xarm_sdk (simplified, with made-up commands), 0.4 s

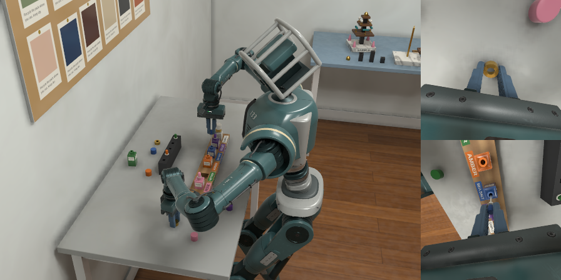R 328 -183 158, -1 0 -100, 100 0 -1, 11. L 371 251 15, -1 -1 -100, 17 98 -1, 26. Base. Camera -51 1496 1208, 19 -82 -54, -98 -22 0
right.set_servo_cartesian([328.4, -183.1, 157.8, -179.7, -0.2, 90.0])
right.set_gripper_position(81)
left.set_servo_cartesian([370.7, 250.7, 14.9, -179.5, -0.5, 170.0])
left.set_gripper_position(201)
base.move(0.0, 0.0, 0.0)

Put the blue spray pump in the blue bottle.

right.set_servo_cartesian([327.3, -183.7, 118.5, -179.7, -0.1, 90.0])
right.set_gripper_position(0)
left.set_servo_cartesian([370.9, 250.6, 15.0, -179.5, -0.5, 170.0])
left.set_gripper_position(0)
base.move(0.0, -0.1, 0.0)
